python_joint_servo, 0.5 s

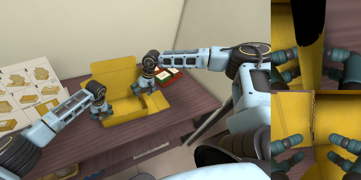R joints 101 57 -113 101 -82 69 137, 480 -245 89, 2 14 -99, 11 98 14, 40, tips 19 -28 112, 19 28 113, -19 28 112, -19 -28 112. L joints 62 3 -77 64 -124 93 141, 500 7 -4, 2 13 -99, 12 98 13, 4, tips 19 0 107, 19 -20 107, -19 -20 107, -19 0 106. Torso joints 675. Base. Camera 120 -35 574, 61 -28 -74, -42 -91 0
right.servo_j([1.760, 0.994, -1.978, 1.763, -1.422, 1.199, 2.391])
right.gripper.move(0.040)
right.move_thumb(0.019, -0.028, 0.112)
right.move_index(0.019, 0.028, 0.113)
right.move_middle(-0.019, 0.028, 0.112)
right.move_ring(-0.019, -0.028, 0.112)
left.servo_j([1.089, 0.059, -1.341, 1.120, -2.170, 1.625, 2.467])
left.gripper.move(0.004)
left.move_thumb(0.019, 0.000, 0.107)
left.move_index(0.019, -0.020, 0.107)
left.move_middle(-0.019, -0.020, 0.107)
left.move_ring(-0.019, 0.000, 0.106)
torso.move(0.675)
base.move(0.000, 0.000, 0.000)

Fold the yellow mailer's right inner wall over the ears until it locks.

right.servo_j([1.728, 1.186, -1.938, 1.769, -1.298, 1.152, 2.167])
right.move_thumb(0.019, -0.028, 0.113)
right.move_middle(-0.019, 0.029, 0.113)
left.servo_j([1.098, 0.064, -1.342, 1.137, -2.165, 1.651, 2.476])
left.gripper.move(0.009)
left.move_thumb(0.019, 0.004, 0.107)
left.move_index(0.019, -0.023, 0.108)
left.move_middle(-0.019, -0.023, 0.108)
left.move_ring(-0.019, 0.004, 0.106)
torso.move(0.674)
